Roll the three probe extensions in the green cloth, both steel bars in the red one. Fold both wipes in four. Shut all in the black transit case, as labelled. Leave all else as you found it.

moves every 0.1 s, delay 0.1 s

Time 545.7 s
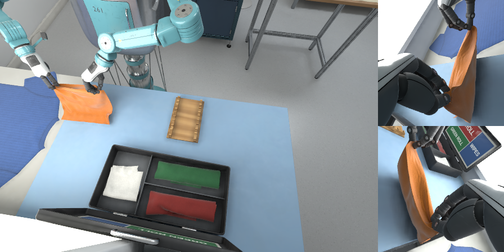C562 R355667387504600494556493417000t515544622i522551624m504554624e287620460 L404664380494600496581507559000t515456622i522444625m504445624e497597393

R502507513 L502508514
R502508514 L501507514
R502508513 L502507513
R502507513 L502507513
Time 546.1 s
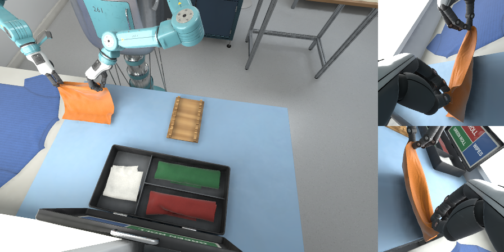C562 R355671393504600494556493417000t515544622i522551624m504554624e286620464 L405667386494600496580507559000t515456622i522444625m504445624e497601394

R501507514 L502508514
R501507514 L502507513
R502507513 L501507513
R502507513 L501507513e498505500
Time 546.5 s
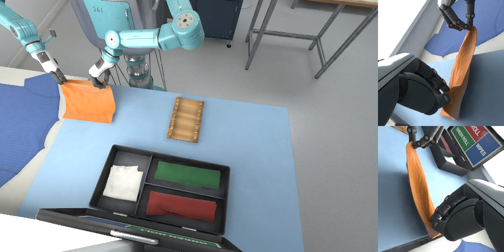C562 R356674399504600494556493417000t515544622i522551624m504554624e285620467 L405670392494600496580507559000t515456622i522444625m504445624e498604394

R502507513 L502508514
R501507513 L502507514
R501507512 L502507513
R502506511 L501506510
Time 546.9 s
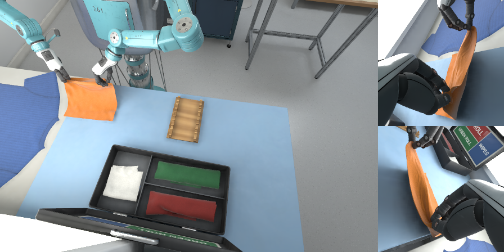C562 R357677404504600494556493417000t515544622i522551624m504554624e284620471 L406673398494600496580507559000t515456622i522444625m504445624e497608394

R502504508 L501504508
R501503506 L501502505
L500502503
L500501501
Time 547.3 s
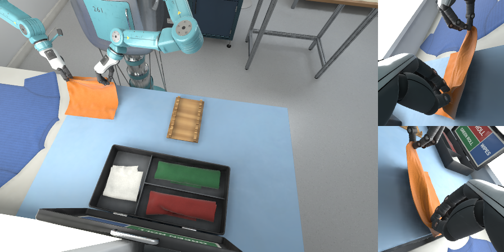C562 R357678407504600494556493417000t515544622i522551624m504554624e284620472 L406675400494600496580507559000t515456622i522444625m504445624e497609395

hold
hold
hold
hold
R499500498501500500500 L500500497501500500500
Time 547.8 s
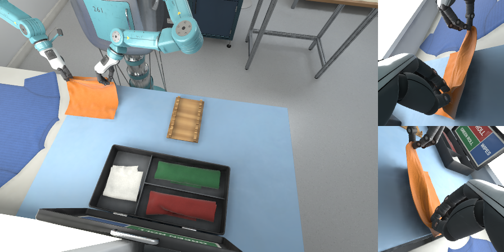C562 R357678407504600494556493417000t515544622i522551624m504554624e284620472 L406675400494600496581507559000t515456622i522444625m504445624e497609395

R499501495502500499500 L499501495502500499500
R499502491504500499500 L499502492504500499500
R499502489505500499500 L498502490505500499500
R499502487506500500500 L499503486506500499500
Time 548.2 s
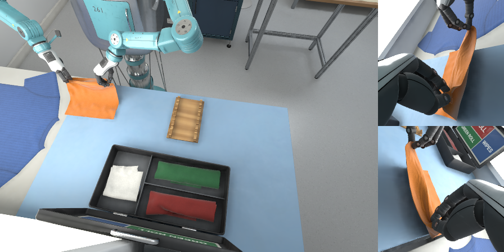C562 R357679404505600500556497417000t515544622i522551624m504554624e285621469 L406676397495600501581503559000t515456622i522444625m504445624e497608394

R498503486507500500500 L498503485507500499500
R498504485508500499500e505501483 L498504485508500499500e496488497
R498505484508500499500 L498505485508500499500
R498505484508500499500 L499506485508500499500
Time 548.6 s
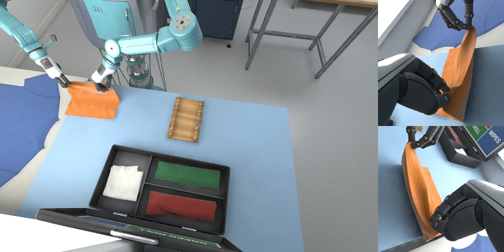C562 R356680398506599511556506417000t515544622i522551624m504554624e287622462 L405677391497599512581495559000t515456622i522444625m504445624e495603393

R498506486508500499500 L499506486509500499500
R498506486508500499500 L498506486509500499500
R498507486508500499500 L498507486508500499500
R498508486508500499500 L498508486508500499500
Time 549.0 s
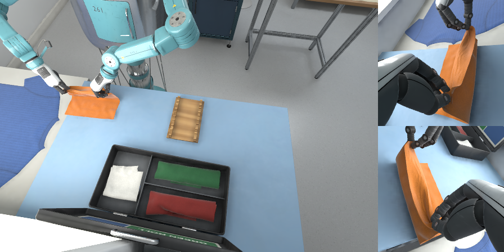C562 R355683392508597523556515418000t515544622i522551624m504554624e290624454 L405680386499597525581486558000t515456622i522444625m504445624e492601392

R498509487508500499500 L498509487508500499500
R498509488508500499500 L499510487508500499500
R499510488508500499500 L499510488508500499500
R499511488508500499500 L499510488508500499500
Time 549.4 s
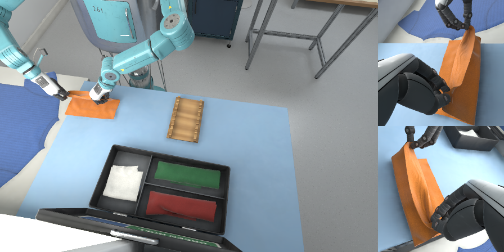C562 R355687387510593535556524421000t515544622i522551624m504554624e295627448 L404684380500593537580478555000t515456622i522444625m504445624e488604392

R498511489507500499500 L498511489508500499500
R498510490507500500500 L499510490507500499500
R499508492506500500500 L499509492506500499500
R499506494504500500500 L499506494504500500500
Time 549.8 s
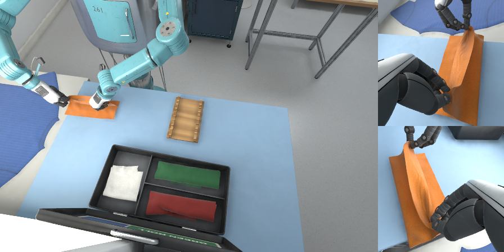C562 R354691383511589545557532424000t515544622i522551624m504554624e300629441 L403688376502588547580471553000t515456622i522444625m504445624e484610392

R500504495503501499500 L499505497503500500500
L500502498
R500501499500500500500
hold
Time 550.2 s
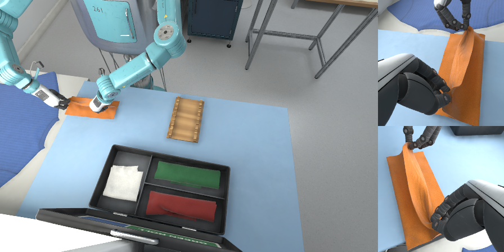C562 R354692382512587547557533425000t515544622i522551624m504554624e302630440 L403689375502587549580469552000t515456622i522444625m504445624e482612392

L500500500
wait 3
L499500500
hold
hold
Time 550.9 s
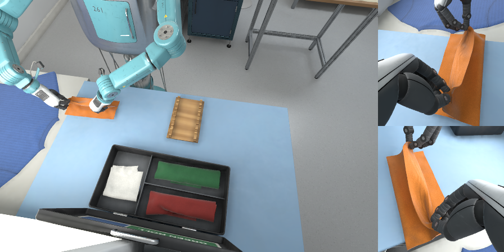C562 R354692382511588547557533425000t515544622i522551624m504554624e302630440 L403689375502587549580469552000t515456622i522444625m504445624e482612392

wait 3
R500498502 L501499501499500500500e501494499
R500496504499500500500 L501496503498500500500
R500494505497500501500 L501493506497500500500
R501492507496500501500 L501492508496500500500
